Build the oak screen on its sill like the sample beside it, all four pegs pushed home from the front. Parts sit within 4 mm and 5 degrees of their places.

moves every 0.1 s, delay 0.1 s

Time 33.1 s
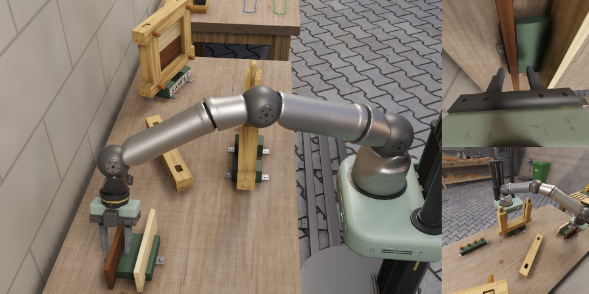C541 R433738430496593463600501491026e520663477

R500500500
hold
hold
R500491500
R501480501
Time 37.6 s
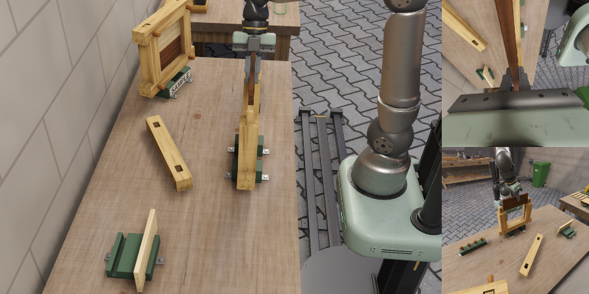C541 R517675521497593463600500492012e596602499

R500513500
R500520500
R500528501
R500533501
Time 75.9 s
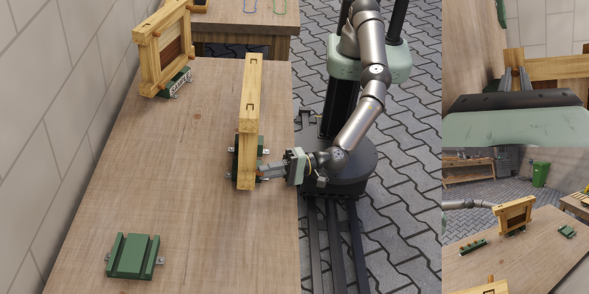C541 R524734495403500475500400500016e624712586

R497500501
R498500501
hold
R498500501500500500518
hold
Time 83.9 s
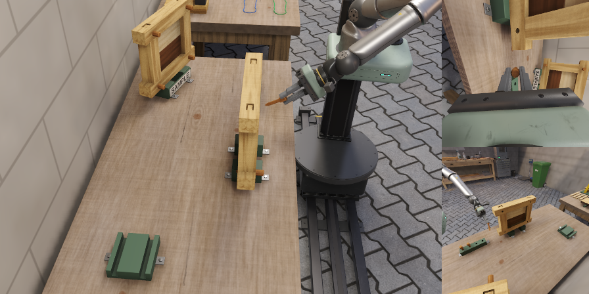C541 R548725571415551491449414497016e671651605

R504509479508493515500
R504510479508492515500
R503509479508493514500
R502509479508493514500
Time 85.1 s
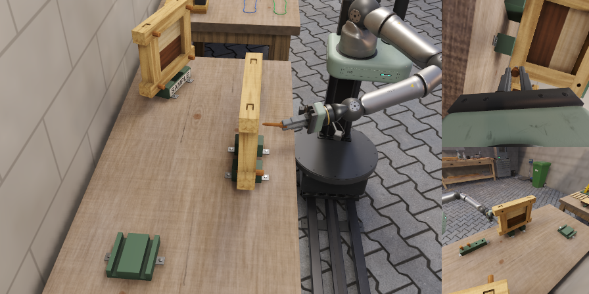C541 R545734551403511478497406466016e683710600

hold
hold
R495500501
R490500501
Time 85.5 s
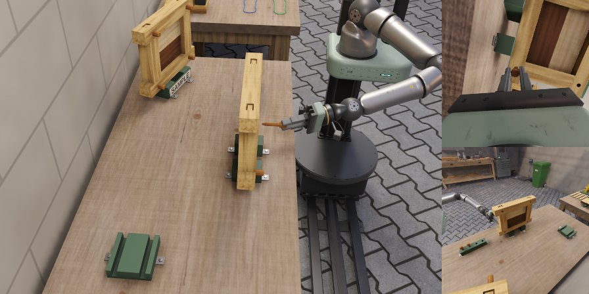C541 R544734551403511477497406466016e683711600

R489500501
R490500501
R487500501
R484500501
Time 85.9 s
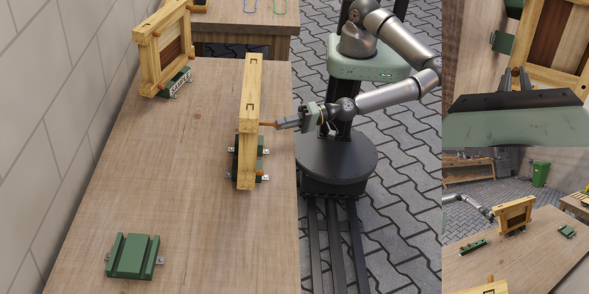C541 R540734552403511478497406466016e680712598

R482500502
R480500502
R482500502
R486500501
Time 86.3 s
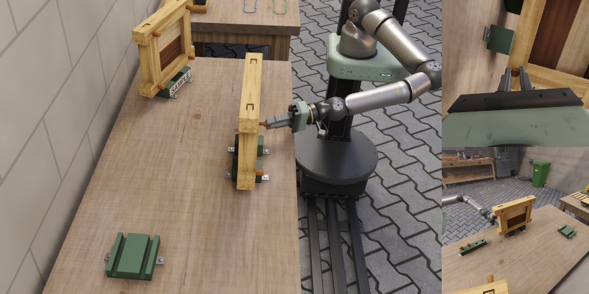C541 R532734552403511478497406466016e674715595

R489500501
R491500501
hold
hold
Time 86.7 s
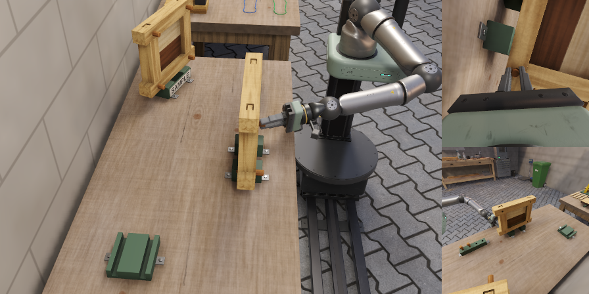C541 R528734553403511477497406466016e670716594

hold
R498500500
hold
R498500501500501500518
hold
R499500500500500500500
hold
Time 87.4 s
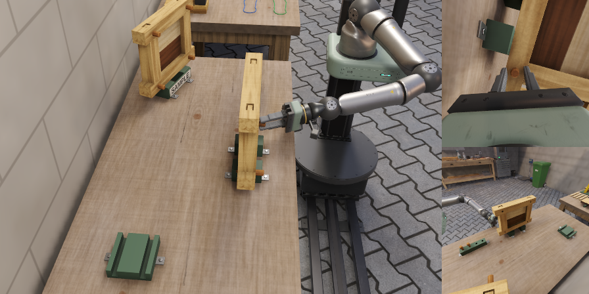C541 R527734553403511478497406466034e670716594

hold
hold
R509500499
R518500500500500499500
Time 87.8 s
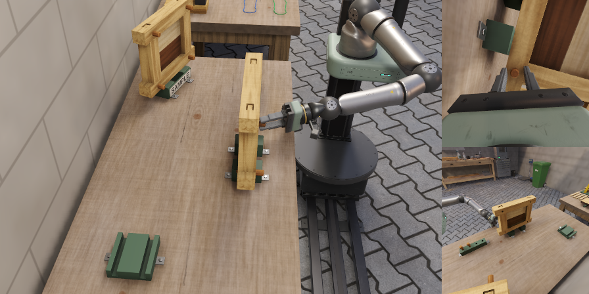C541 R529734553403511478497406466034e671716594

R519498507500502495500
R513496516500503490500
R503496524500504485500
R493496530500505482500
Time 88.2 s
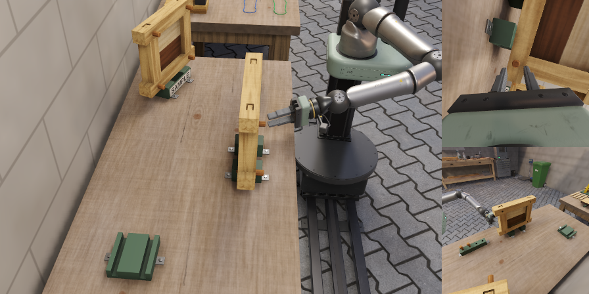C541 R535733559405525482482408466034e675697594

R488495532499505481500
R489495532499505482504
R490495531499505482500
R491495531499505481500
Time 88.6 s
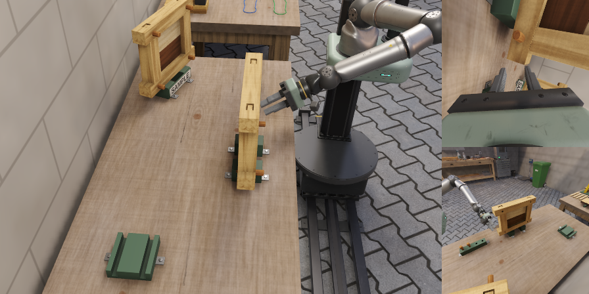C541 R530731573414550488455416470038e659660595

R493494532498505481500
R494494532497505482500
R495494530496505482500
R496493530495505482500
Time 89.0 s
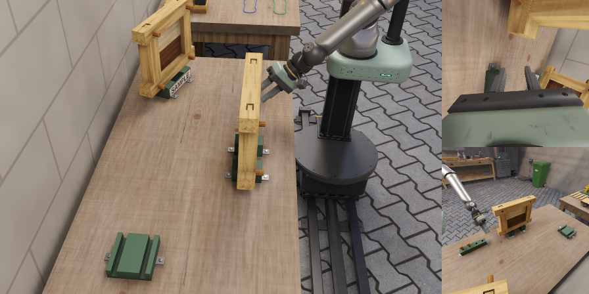C541 R527729585428569491434429476038e639634608

R497492528495505483500e440456567
R498492526495504484500e452470561
R499493526495504484500e462479555
R500493527494505483500e470485549
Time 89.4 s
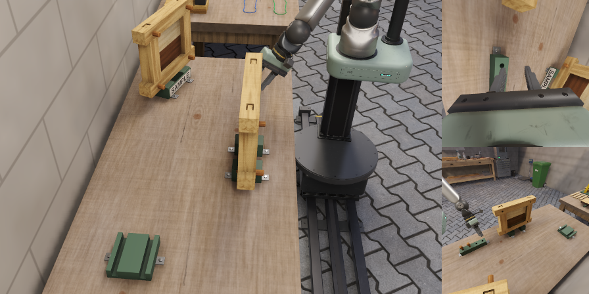C541 R526725599449586490415448487038e610612641

R501493527493505483500e478490543
R502493528493504483500e483493539
R502492528492504483500
R502492528492505483500
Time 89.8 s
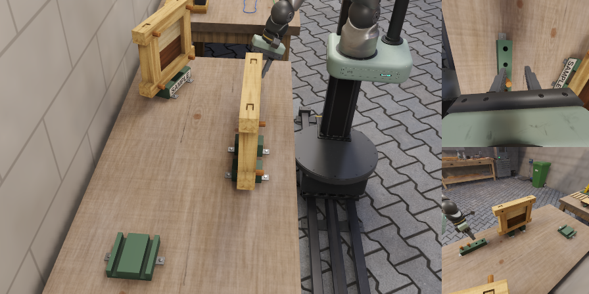C541 R527722611472594483404471498038e603608658

R503491527492505484500
R504491525491504484500
R503496521492503486500
R502504514494503490500
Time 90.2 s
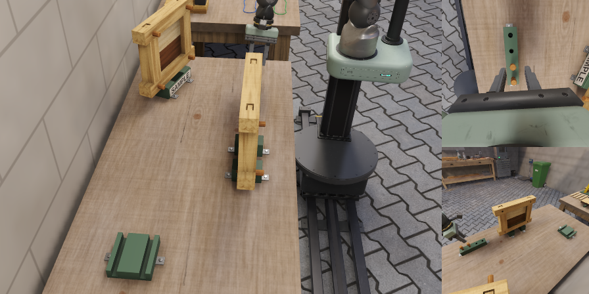C541 R528718621490596473401492506038e600608666

R501510506496502494500
R501512501498501497500
R500509499
hold
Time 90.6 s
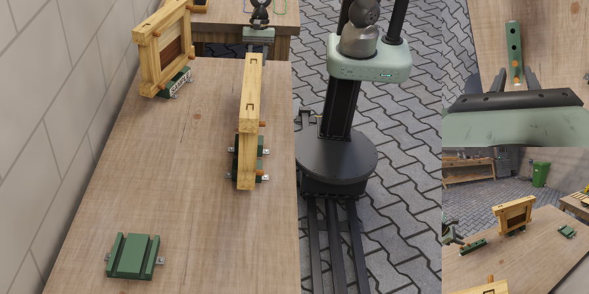C541 R529722623497595468400500509038e595609668

R500501500
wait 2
R500506498
R500514496
R500521494
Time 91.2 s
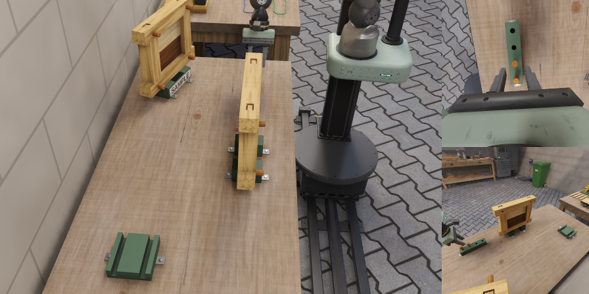C541 R529725623497595468400500509038e593610667

R500523493
R500520494
R500514496
R500507498
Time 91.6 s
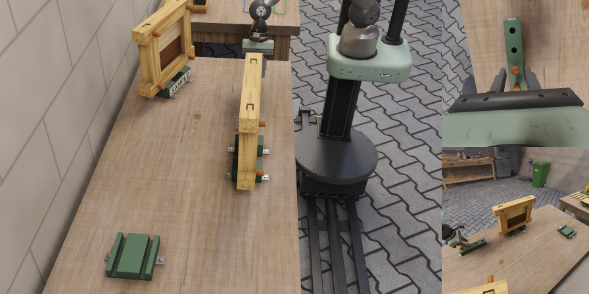C541 R529733620497595468400500509038e588613665

R500503499
hold
R500500500500500500462
hold
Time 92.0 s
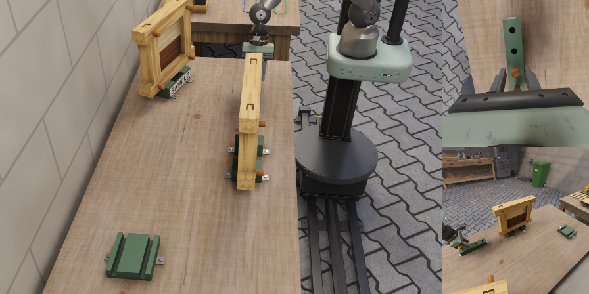C541 R529735619497595468400500509036e587614665

hold
hold
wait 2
R500491500
R500479500
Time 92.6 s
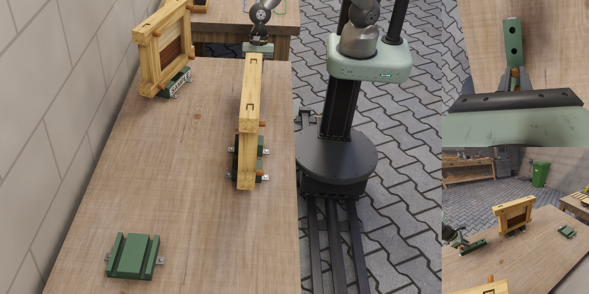C541 R529735620497595468400500509017e587614665

R501466499
R502458496501500501500
R509463482502499506500
R517475468503498511500
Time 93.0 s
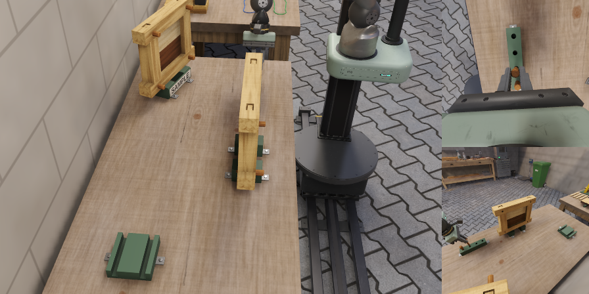C541 R529719618495595469400498509017e600608666

R521484458504497514500
R520487455504497515500
R518490453504497516500
R516489452504497517500
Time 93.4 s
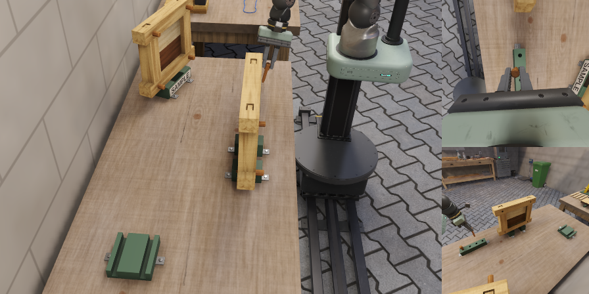C541 R537712602479594474402479504017e609606663

R514489451505497517500
R512488450505497517500
R511487449504497518500
R510487449504497518500
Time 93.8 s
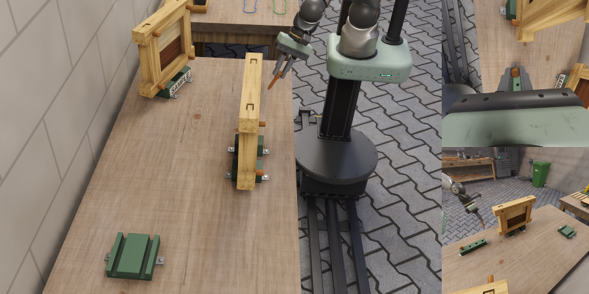C541 R544707578454586479412452496017e618607649

R509487448504497518500
R507487448505497518500
R506486448505497519500
R505486448504497518500
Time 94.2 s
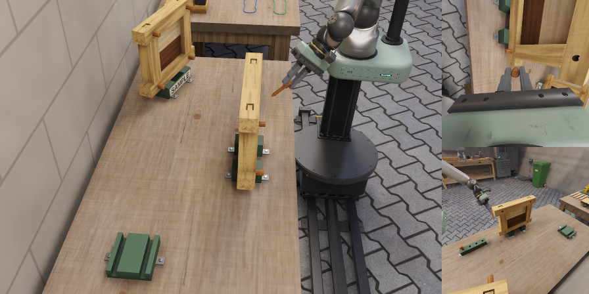C541 R548701555433572482429431488017e624614632

R504485448504496518500
R503485449505497519500
R502485449505497519500
R500486448505496518500
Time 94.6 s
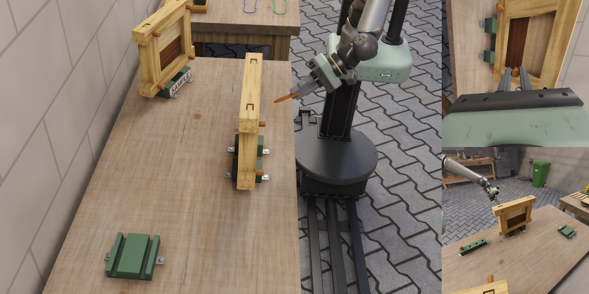C541 R550694532416552483451415480017e630626615

R497485449505496518500
R496485449504496518500
R493485450504496518500
R489486453504497517500
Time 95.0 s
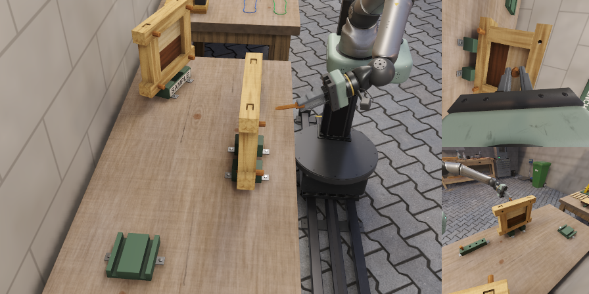C541 R549687509406529481477407471017e632644600

R486489463504497514500
R483493474503498511500
R482495487501499506500
R486499495500499502500
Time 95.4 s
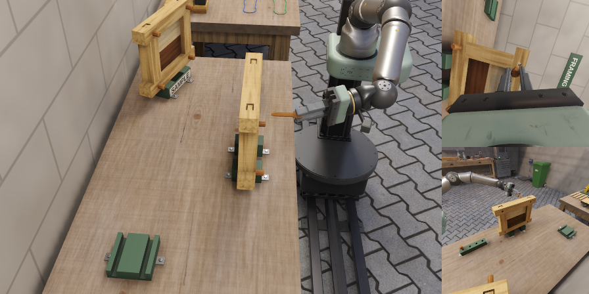C541 R543683494403512479496406466017e626661591

R492498500
hold
hold
hold
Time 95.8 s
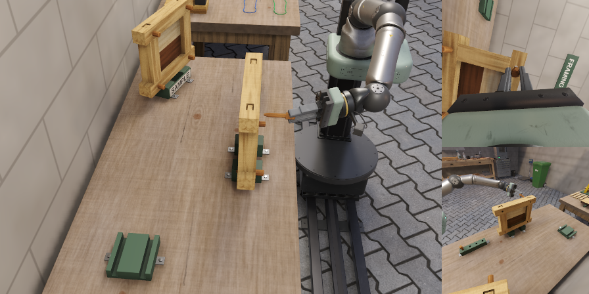C541 R540683494403511478497406466017e625661591

R495500501
R490500501
R488500501
R487501502
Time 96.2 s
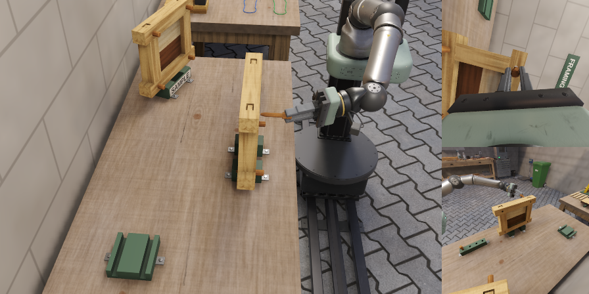C541 R537683494403511478497406466017e624661591

R483500502
R479500502
R479500502
R481500501
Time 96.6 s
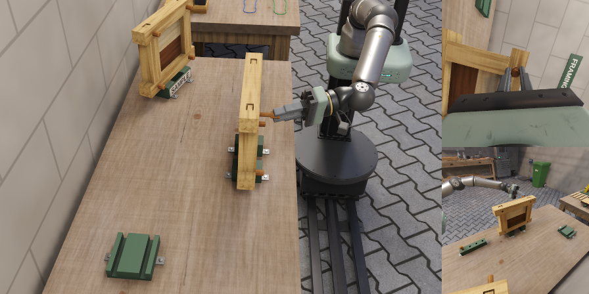C541 R528683495403511478497406466017e618664591

R483500501
R486501501
R489500502
R490499501
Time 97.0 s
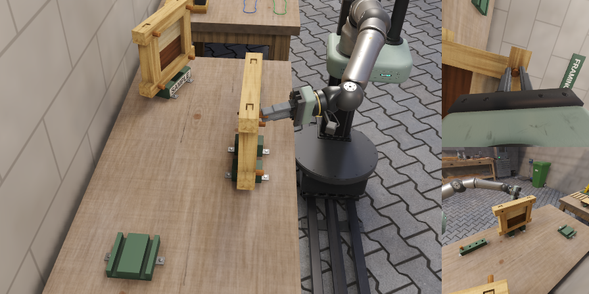C541 R523683495403511478497406466017e614666591

R493500501501500500500
hold
R496501501
hold
R497501501
R500501501
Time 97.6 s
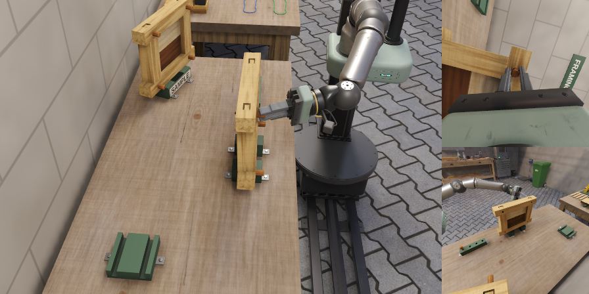C541 R521683495403511478497406466017e613666591

R503501500
R504501500
R504501500500500500517
hold
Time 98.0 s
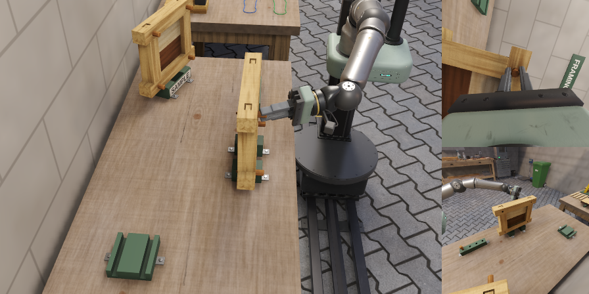C541 R523683495403511478497406466019e614666591

hold
hold
hold
hold
R509500499
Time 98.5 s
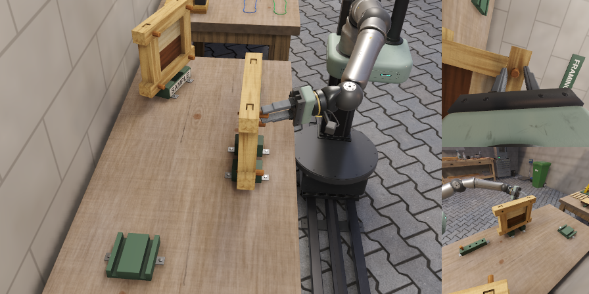C541 R523683496403511478497406466034e614665591

R519500501500501499500
R525503513498501495500
R524508529497502490500e523452518
R518510543497503487500e517446526
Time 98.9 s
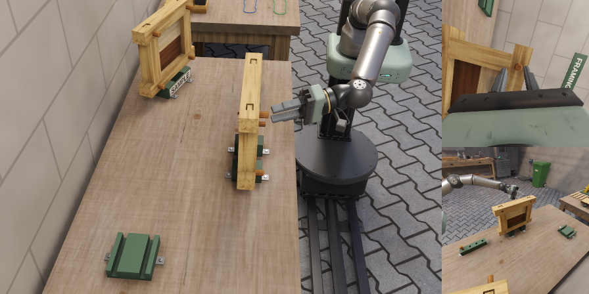C541 R531684499404516479492406468034e620659593

R510514550496503484504
R506515554496503483500
R505514554496504483500
R504515553496504483500
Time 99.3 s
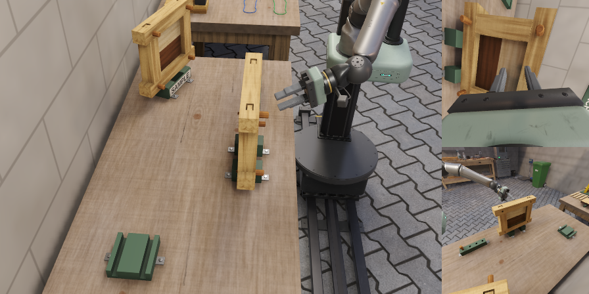C541 R536690522409536481469409474038e626636606

R503514553495503483500
R502514553495503483500
R502514554496504482500
R501514553496503483500
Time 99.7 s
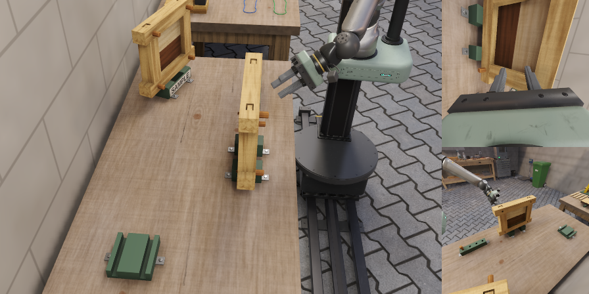C541 R537696545420557482446418482038e624621622

R501513553496503483500
R500513552496503483500
R499512552496503483500
R498512552496503483500
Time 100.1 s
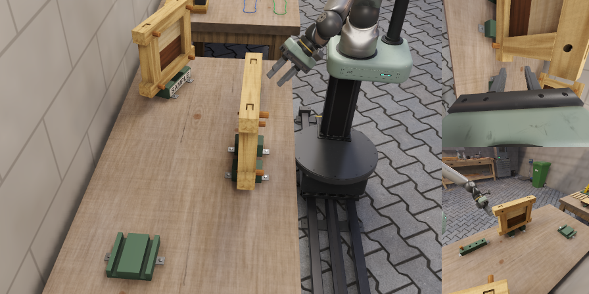C541 R537703571438576481424436491038e619609644

R498512552496503484500
R497512552496503484500
R496512552496503483500
R495512552496503483500
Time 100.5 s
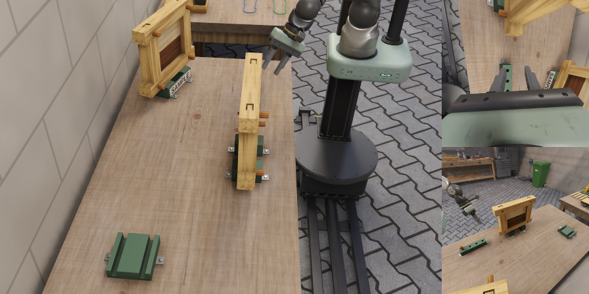C541 R536707592455587478412453497038e615605656

R495512551496503484500
R494511551496503484500
R493511551496503484500
R493511549496503484500
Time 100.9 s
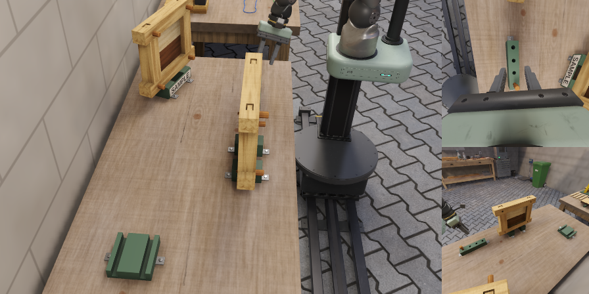C541 R533712614476594474403476504038e611604666

R492511546496502485500
R493514537497502488500
R495518526498502491500
R497516513499501495500
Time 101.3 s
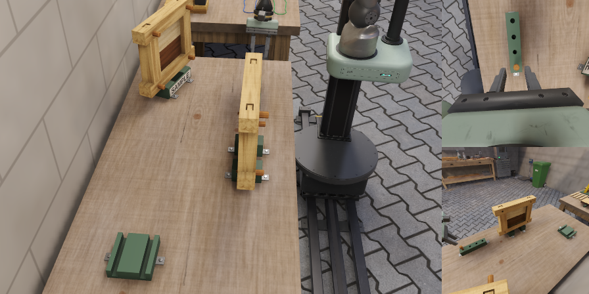C541 R530719633496595469400498509038e600607671

R498512504500500498500
R500507500
R499503500500500500500
hold
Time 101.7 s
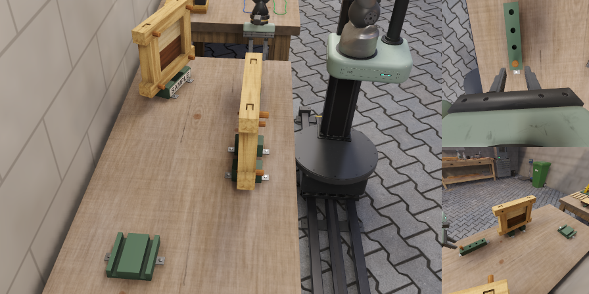C541 R530723634498595469400500509038e597608671

R500500500
R500501499
R500509497
R500517495
R500522493
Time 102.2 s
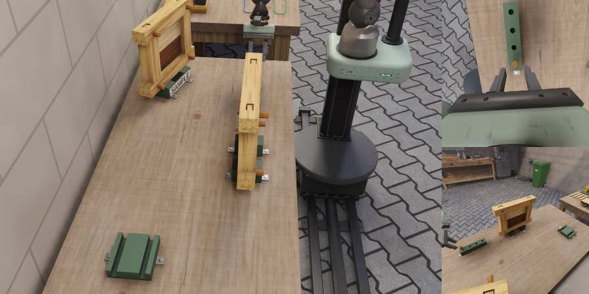C541 R530724634497595469400500509038e596609671

R500522493
R500518495
R500511497
R500505499
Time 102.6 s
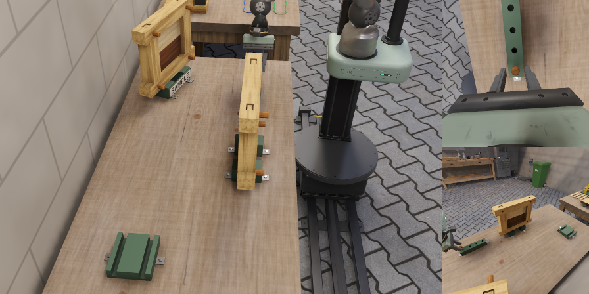C541 R530734631498595469400500509038e589612669

hold
hold
R500500500500500500462
hold
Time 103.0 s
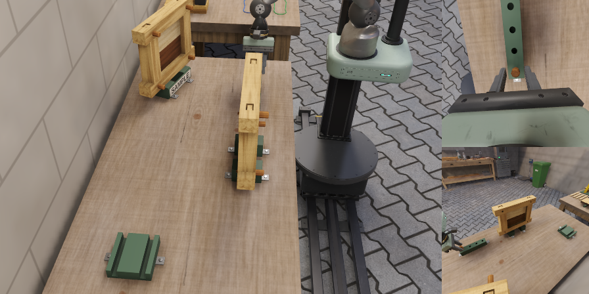C541 R530735631498595469400500509038e589612669

hold
hold
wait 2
R500491500
R500480500
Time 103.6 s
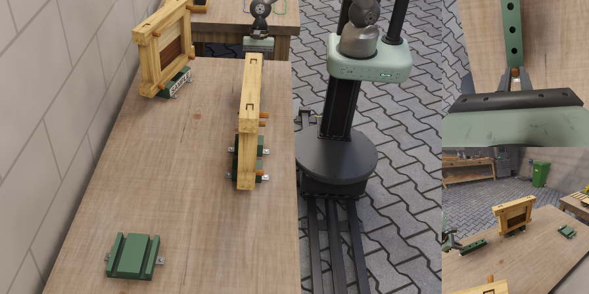C541 R530734631498595469400500509017e590612669

R501466498501499500500
R501458495502498502500
R503462486505496507500
R506473478508493511500
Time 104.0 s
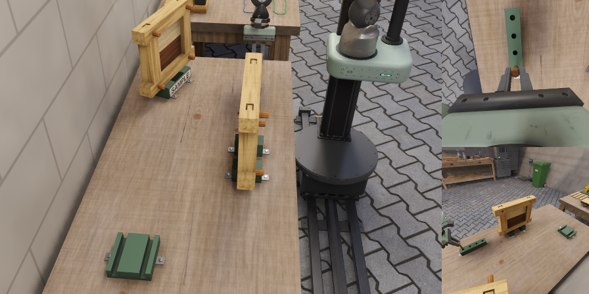C541 R530721630497595470400499507017e598608670

R507482474510491513500
R507487474510491513500
R506490473510491513500
R506490473510491513500
